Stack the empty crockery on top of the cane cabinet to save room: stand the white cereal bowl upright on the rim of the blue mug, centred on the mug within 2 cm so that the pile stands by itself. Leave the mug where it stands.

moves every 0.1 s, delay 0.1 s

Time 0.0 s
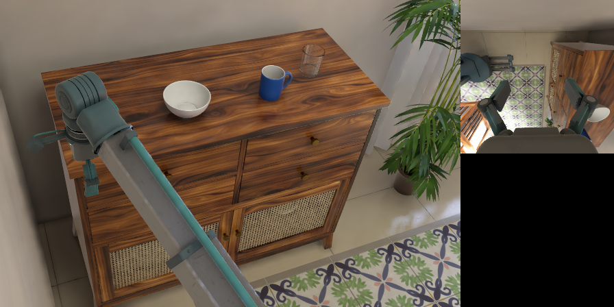C544 R442712443492600503457494590096e462666426

hold
B504500500
B513500500
B526500500
B538500500
B549500500
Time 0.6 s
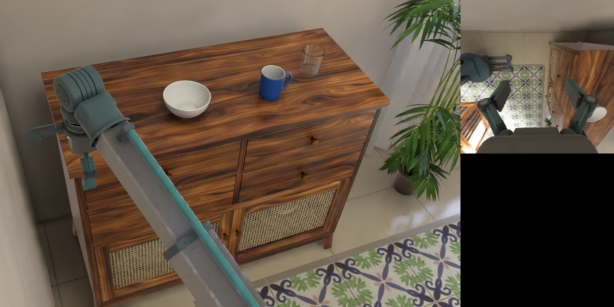C544 R438711452492600503457494590096e458666435

B557500499
B563500499
B565500499
B564500500
B561500500
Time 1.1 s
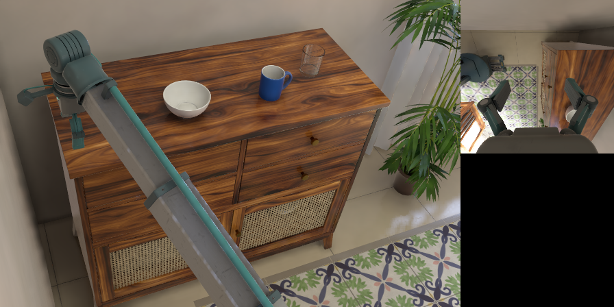C544 R425712483492600503458494590096e446666465

B555500500
B547500500
B536500500
B524500500
B511500500
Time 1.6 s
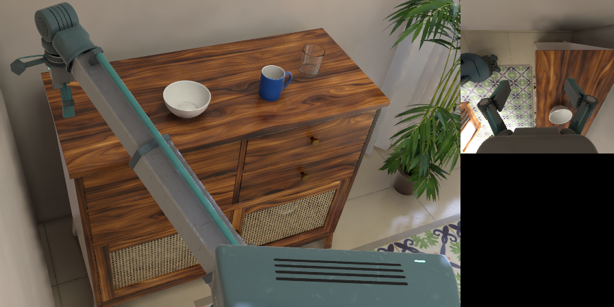C544 R416712504492600503457494590096e437666487

hold
hold
hold
hold
hold
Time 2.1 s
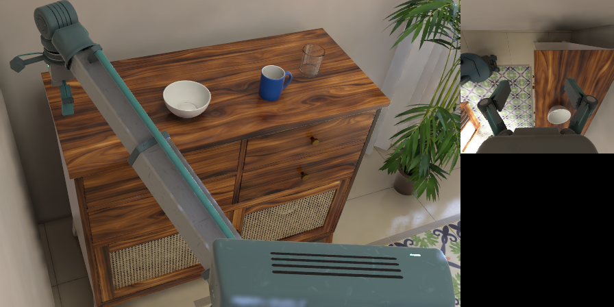C544 R416712504492600503457494590096e437666487

hold
R506501504500502501500
R513503509500505502500
R527506517499511505500
R538509524498516506500
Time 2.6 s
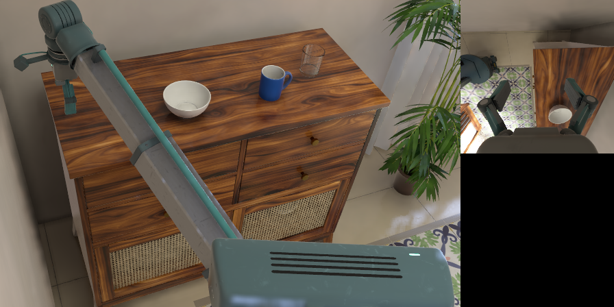C544 R420712507490599503462493592096e441667489

R547511530498519508500
R551512534498521509494
R553513535498522509500
R554513536498522509487
R554513535498522509500
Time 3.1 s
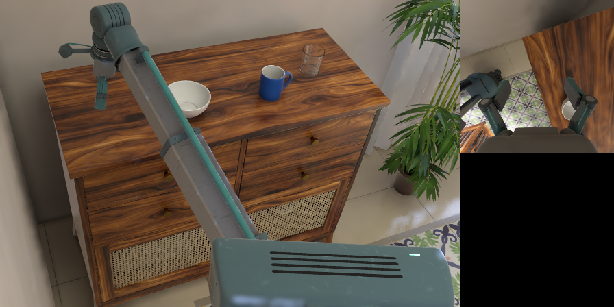C544 R441717521479598504492494600087e466672500

R553512535499522509489
R554512535499522509500
R553512536498522509490
R554513536498522509500
R554513536498522509490
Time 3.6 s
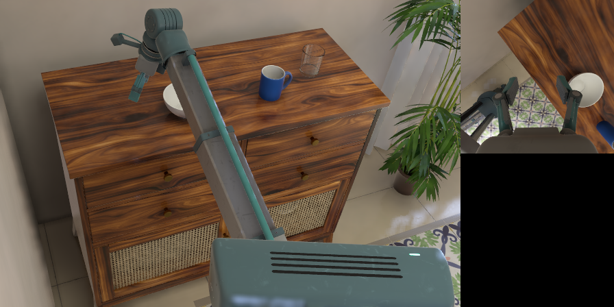C544 R463723536468594510525498597068e491679510

R554512535499523509500
R554512535499523509490
R554512536499522509500
R554513536498522509491
R554513536498522509500
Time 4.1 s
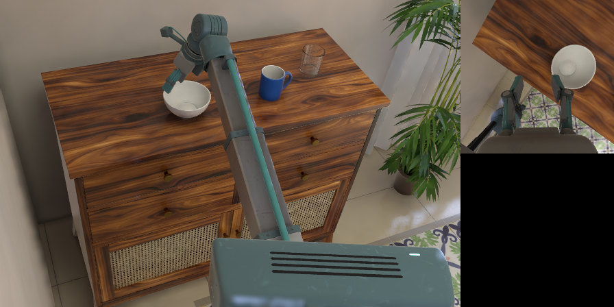C544 R486728552461590520555506584048e515686519

R554513536498522509494
R553515537498522509500
R550519538498522509500
R544525540498522509500
R537530540499522508500
